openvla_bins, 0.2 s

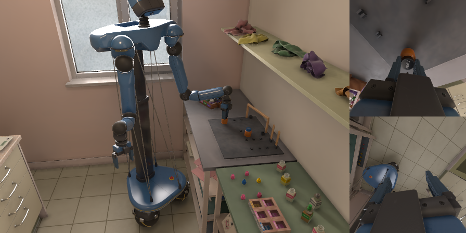R -293 262 1470, 2 90 44, -70 33 -63, 94. L 395 0 1998, 2 86 50, -57 42 -71, 35. Base. Camera 1947, -2 -87 -50

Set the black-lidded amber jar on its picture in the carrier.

128 128 128 128 128 128 255 127 105 123 126 118 119 0 128 128 128
